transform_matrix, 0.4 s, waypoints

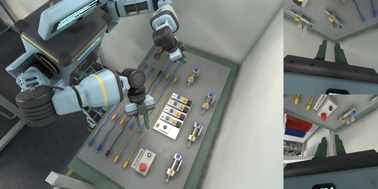R 587 -204 253, 44 -44 -78, 63 77 -8, 23. L 587 217 246, 45 38 -81, -56 83 8, 23. Base. Camera 718 -430 939, -26 44 -86, 87 49 -1
right matrix: -0.638 0.630 0.443 0.587 0.458 0.773 -0.439 -0.204 -0.619 -0.077 -0.782 0.253; gripper: 0.023
left matrix: -0.694 -0.560 0.453 0.587 -0.416 0.825 0.383 0.217 -0.588 0.078 -0.805 0.246; gripper: 0.023
base: 0.000 0.000 0.000

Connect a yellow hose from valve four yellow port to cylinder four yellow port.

right matrix: -0.361 0.889 0.280 0.575 0.627 0.454 -0.633 -0.254 -0.690 -0.053 -0.722 0.205
left matrix: -0.416 -0.860 0.295 0.587 -0.617 0.506 0.604 0.221 -0.668 0.069 -0.741 0.198
base: -0.001 0.000 0.000
